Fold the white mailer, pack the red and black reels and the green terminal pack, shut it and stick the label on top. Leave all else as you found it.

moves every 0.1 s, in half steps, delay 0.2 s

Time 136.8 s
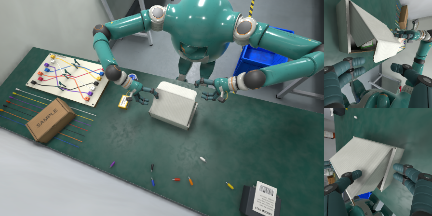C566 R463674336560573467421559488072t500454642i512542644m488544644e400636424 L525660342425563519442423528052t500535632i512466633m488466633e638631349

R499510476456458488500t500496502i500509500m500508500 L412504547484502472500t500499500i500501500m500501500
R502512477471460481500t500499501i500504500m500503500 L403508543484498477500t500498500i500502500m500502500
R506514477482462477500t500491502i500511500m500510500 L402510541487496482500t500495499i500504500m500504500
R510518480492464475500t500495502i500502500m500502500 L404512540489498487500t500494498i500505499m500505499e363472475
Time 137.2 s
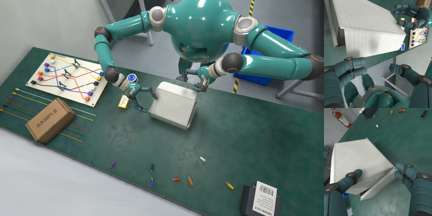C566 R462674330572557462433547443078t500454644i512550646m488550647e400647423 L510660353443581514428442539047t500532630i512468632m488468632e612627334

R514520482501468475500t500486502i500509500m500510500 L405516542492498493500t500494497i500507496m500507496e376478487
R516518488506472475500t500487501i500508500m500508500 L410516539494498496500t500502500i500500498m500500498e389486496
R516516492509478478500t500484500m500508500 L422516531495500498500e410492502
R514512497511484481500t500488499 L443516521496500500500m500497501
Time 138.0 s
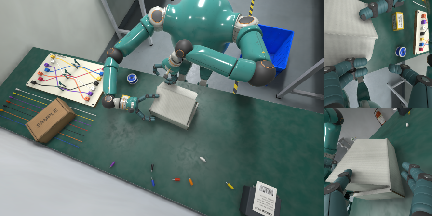C566 R467680326596529494476564427116t500430646i512563647m488563647e412663404 L479666365451587504422454543042t500530629i512471630m488471631e576623332

R499502503497498504500 L497534490
R501504502494498505500t500502500 L496532487
R501504502493500504500t500501500 L495528485
R501504502493500504500 L492522484i500498501
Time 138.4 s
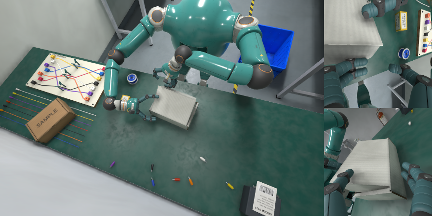C566 R467680327596529495477564427111t500435646i512563647m488563647e412663404 L478673363451587504422454543042t500530629i512472630m488471631e576627331

R501502502493500504500 L493518486
R501502502493500504500 L496514487
R501504502494498505500 L497510488i500498501
R501504502494498505500 L496510493
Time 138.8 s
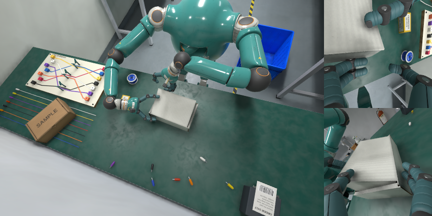C566 R468681327595531493475559423110t500436646i512563647m488564646e411663406 L477677360451587504422454543042t500530629i512472631m488471631e575630330

R502506504491500504500 L498510496
R502506504489500505500m500498500 L500510500
R501506502490498507500 L501508502i500498500
R501508502490498507500 L501506502i500498500
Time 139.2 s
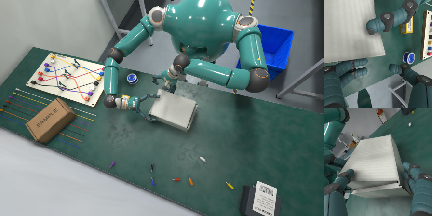C566 R468682328594534492474554420110t500436646i512563647m488564647e410663407 L477680359451587505422454542042t500530629i512471631m488471631e575632330

R500508504489500505500 L501504502
R500508504491500504500 L501502502
Rm500501500 L501500502
hold
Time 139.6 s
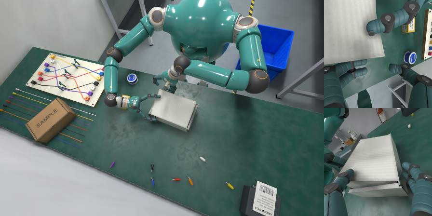C566 R468683328592537490472547416110t500436646i512563647m488562646e409663408 L477681360451587505422454542043t500530629i512470631m488471631e576632330

Li500500499
Li500501499
hold
L503496501
R501504497495500503500 L521480506500502500500i500501500
R502506495491504504500 L546462507503504501500
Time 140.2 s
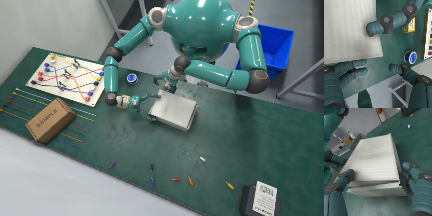C566 R468683328592538490472546416110t500436646i512563647m488563647e409663408 L477681360451587505422454543043t500530629i512470630m488471631e576632330

R503508496487504506500t500501500 L577454489504504505500
R504510500484500508500 L601456466507502505500t500497500i500503500m500503500e627488505
R504510500482500509500t500503501 L611466446508496507500t500498500i500501500m500501500e643494519
R502510499482500509500t500504501 L606476430506486508500t500497500i500502500m500502500e642500531
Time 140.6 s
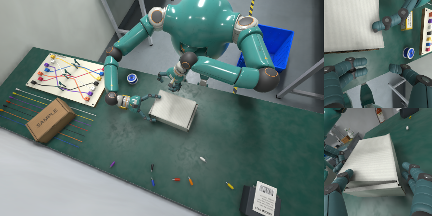C566 R468684328591540486469539413112t500434645i512563647m488563647e408663410 L489673359449586507424451543042t500530629i512471630m488471631e594629330

R501512502484500508500 L597490417504474509500e629504541
R500508500484500508500t500504501e491496513 L589498408503464510500i500502500e615498548
R500508500486502507500t500504501e493494512 L585506405502460508500t500499499m500502499e598496555
R502506499485500505500t500504501 L583508402502460508500t500499500m500501500
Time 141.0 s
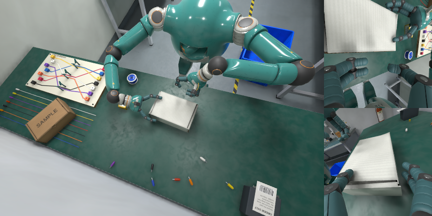C566 R469686328588544481468526409111t500434645i512563647m488563647e406663413 L511669342442582503423444530037t500527629i512473630m488473631e622629339

R502510499487500504500t500505501 L582508400500458509500t500499499i500502499m500502499
R502508499491500504500 L582508400500456509500t500501500i500500501m500500501
R499500498506502499500 L581506402500458509500
R498490496521502492500 L581508402500458509500t500501501i500499501
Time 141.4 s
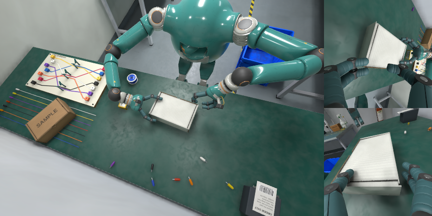C566 R469687328586545477467516407111t500435645i512563647m488563647e406663415 L529670321438577485421438506035t500526629i512474630m488475630e639628350

R493464495511502495500 L581508401498458510500
R490438498494502505500t500503500i500497500m500496500 L582506400498458510500
R487436506497518512500t500509499i500489500m500488500 L583506402501458511500
R488452517512536516500i500488500m500488500 L581506402501456511500
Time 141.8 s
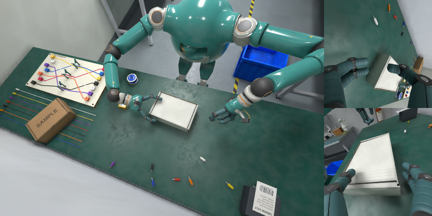C566 R468682327587544479466523409107t500439646i512563647m488563647e405660414 L546671298440573466428433482037t500527630i512474631m488474631e646627358

R492474524521546516500t500507500i500489500m500488500 L580508403500456509500
R496488524527548514500t500505500i500488498m500488497e477430549 L581506402498458510500
R498498523529548513500t500504500i500488494m500488493 L581506401498458510500
R498500523530550512500t500505500i500488490m500487488 L581508401500456509500
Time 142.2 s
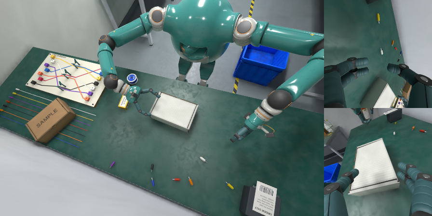C566 R465674331573556462441526423085t500448646i512550647m488550646e399646424 L564673277449569449443428460037t500527630i512474631m488474631e648628359

R498504523530550512500t500507497i500487486m500487487 L579508401500456509500e482510477
R497502521530548512500t500509494i500490489m500490491 L577504402500458509500
R497502521532548511500t500509491i500496493m500496495 L563502420499466507500
R497502521532550511500t500511488i500497498m500498498 L547504441498474505500
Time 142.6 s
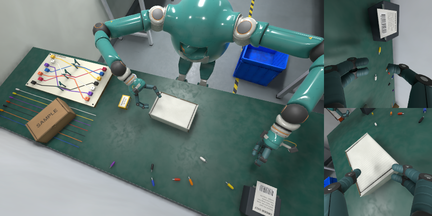C566 R465674335552571453416533456061t500455644i512533635m488532634e399635428 L582674255462566435464425445037t500527630i512474631m488474631e644631355

R499502521530550512500t500510492i500501499m500498499 L524502468499486503500
R499502521530548512500t500504501i500498499m500497499 L507500488
R498502519530548512500t500497502i500499500m500499500 L499498498499498498500
R498502519529548510500t500500496m500501500e522478458
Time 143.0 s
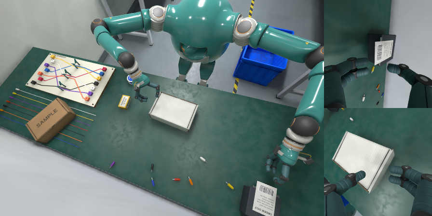C566 R464675340529585456405531496045t500468633i512530630m488529631e401630423 L591675244470564430476424440037t500527630i512474631m488474631e642633352

R498500514524540508500t500502494e519478466
R499502512519530506500t500504495
R499502507512516505500t500501500i500498500m500498500
Rt500499500i500500501m500500501 L500500500
